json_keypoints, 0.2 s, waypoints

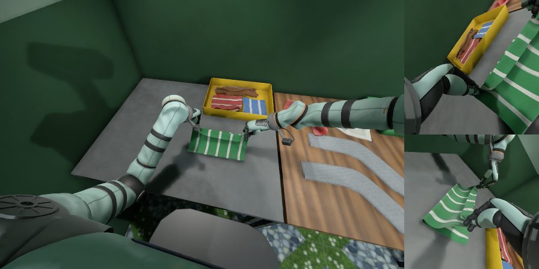R 508 -67 869, 1 14 -99, 11 98 14, 0, tips 11 50 101, 18 39 104, 4 33 100. L 511 159 879, 0 0 -100, -98 21 0, 0, tips 12 -35 106, 17 -44 106, 3 -39 106. Base. Head 14 49. Camera 121 19 1383, 56 16 -81, 25 -97 -3
{"right": {"points": [506.0, -83.8, 987.9, 506.6, -77.0, 867.7, 508.8, -57.3, 870.5], "thumb": [11.0, 49.8, 100.8], "index": [18.0, 38.8, 104.2], "middle": [4.2, 33.3, 100.5]}, "left": {"points": [511.4, 159.4, 998.6, 501.1, 161.3, 878.6, 520.7, 157.0, 878.5], "thumb": [12.3, -35.5, 105.6], "index": [16.7, -44.1, 106.0], "middle": [2.6, -39.3, 105.6]}, "base": [0.0, 0.0, 0.000], "head": [0.250, 0.848]}

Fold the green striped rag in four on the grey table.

{"right": {"points": [516.8, -83.2, 974.2, 517.9, -76.4, 854.0, 520.1, -56.7, 856.7], "thumb": [18.3, 74.4, 84.2], "index": [15.1, 19.6, 93.1], "middle": [4.2, 30.0, 98.5]}, "left": {"points": [524.0, 160.7, 984.0, 514.0, 161.9, 864.0, 533.9, 159.4, 864.0], "thumb": [14.3, -56.9, 97.2], "index": [16.3, -28.0, 98.8], "middle": [3.6, -32.7, 101.7]}, "head": [0.248, 0.848]}
